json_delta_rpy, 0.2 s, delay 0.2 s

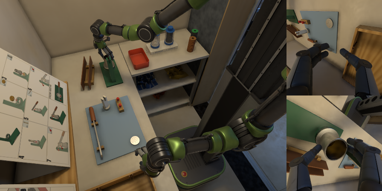R 492 -628 173, -20 32 -93, -50 78 38, 64, tips 0 -41 146, 12 40 147, -12 40 147. L 498 120 198, 20 -56 -80, 6 83 -56, 28, tips 0 23 145, 12 -22 147, -12 -22 147. Base. Camera 553 363 993, -18 -58 -80, -94 33 -2

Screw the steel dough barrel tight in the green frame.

{"right": {"position": {"x": 0.1, "y": 0.7, "z": 0.2}, "rotation": {"roll": 0.0, "pitch": 0.0, "yaw": -1.5}, "grip": 0.44, "thumb": {"thumb_x": 0.0, "thumb_y": 1.0, "thumb_z": 0.0}, "index": {"index_x": 0.0, "index_y": -2.7, "index_z": 0.0}, "middle": {"middle_x": 0.0, "middle_y": -2.7, "middle_z": 0.0}}, "left": {"grip": 0.23}}
